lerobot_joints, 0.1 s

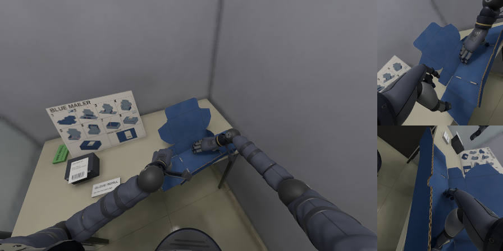R joints 38 19 -48 63 75 -58 -86, 577 -75 6, 27 5 -96, -12 99 1, 96, tips 15 -26 115, 21 120 115, 4 120 117, -13 120 113, -28 115 94. L joints 10 29 -48 133 -11 -88 54, 417 104 143, 18 0 -98, -98 -1 -18, 49, tips 15 -3 125, 15 -91 126, 6 -44 74, -10 -40 66, -22 -39 60. Torso joints 773. Base. Camera 129 4 704, 69 4 -73, 5 -100 0
{"right_j1.pos": 38.4, "right_j2.pos": 19.2, "right_j3.pos": -47.6, "right_j4.pos": 62.8, "right_j5.pos": 74.9, "right_j6.pos": -58.1, "right_j7.pos": -86.5, "right_grip.pos": 100, "right_thumb_x.pos": 14.7, "right_thumb_y.pos": -25.8, "right_thumb_z.pos": 114.7, "right_index_x.pos": 20.6, "right_index_y.pos": 120.2, "right_index_z.pos": 115.3, "right_middle_x.pos": 4.2, "right_middle_y.pos": 119.9, "right_middle_z.pos": 117.0, "right_ring_x.pos": -12.6, "right_ring_y.pos": 120.1, "right_ring_z.pos": 113.3, "right_little_x.pos": -27.6, "right_little_y.pos": 115.0, "right_little_z.pos": 94.2, "left_j1.pos": 10.2, "left_j2.pos": 28.5, "left_j3.pos": -48.0, "left_j4.pos": 132.6, "left_j5.pos": -11.3, "left_j6.pos": -88.4, "left_j7.pos": 54.0, "left_grip.pos": 51, "left_thumb_x.pos": 15.1, "left_thumb_y.pos": -2.9, "left_thumb_z.pos": 124.9, "left_index_x.pos": 15.2, "left_index_y.pos": -90.7, "left_index_z.pos": 125.8, "left_middle_x.pos": 6.3, "left_middle_y.pos": -43.6, "left_middle_z.pos": 74.5, "left_ring_x.pos": -9.9, "left_ring_y.pos": -40.0, "left_ring_z.pos": 66.2, "left_little_x.pos": -21.7, "left_little_y.pos": -39.4, "left_little_z.pos": 59.6, "t1.pos": 772.6, "forward.pos": 0.0, "left.pos": 0.0, "turn_left.pos": 0.0}

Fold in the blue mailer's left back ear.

{"right_j1.pos": 38.4, "right_j2.pos": 18.8, "right_j3.pos": -47.6, "right_j4.pos": 61.7, "right_j5.pos": 75.0, "right_j6.pos": -57.9, "right_j7.pos": -87.2, "right_grip.pos": 100, "right_thumb_x.pos": 15.2, "right_thumb_y.pos": -25.8, "right_thumb_z.pos": 114.9, "right_index_x.pos": 21.0, "right_index_y.pos": 119.4, "right_index_z.pos": 115.8, "right_middle_x.pos": 4.2, "right_middle_y.pos": 120.0, "right_middle_z.pos": 117.1, "right_ring_x.pos": -12.7, "right_ring_y.pos": 120.1, "right_ring_z.pos": 113.3, "right_little_x.pos": -28.0, "right_little_y.pos": 116.4, "right_little_z.pos": 92.0, "left_j1.pos": 9.1, "left_j2.pos": 24.9, "left_j3.pos": -49.4, "left_j4.pos": 131.2, "left_j5.pos": -18.1, "left_j6.pos": -91.8, "left_j7.pos": 58.0, "left_grip.pos": 51, "left_thumb_x.pos": 15.1, "left_thumb_y.pos": -3.0, "left_thumb_z.pos": 124.9, "left_index_x.pos": 15.3, "left_index_y.pos": -90.9, "left_index_z.pos": 125.8, "left_middle_x.pos": 6.3, "left_middle_y.pos": -43.5, "left_middle_z.pos": 74.1, "left_ring_x.pos": -9.9, "left_ring_y.pos": -40.1, "left_ring_z.pos": 66.1, "left_little_x.pos": -21.3, "left_little_y.pos": -39.3, "left_little_z.pos": 58.9, "t1.pos": 772.0, "forward.pos": 0.0, "left.pos": 0.0, "turn_left.pos": 0.0}
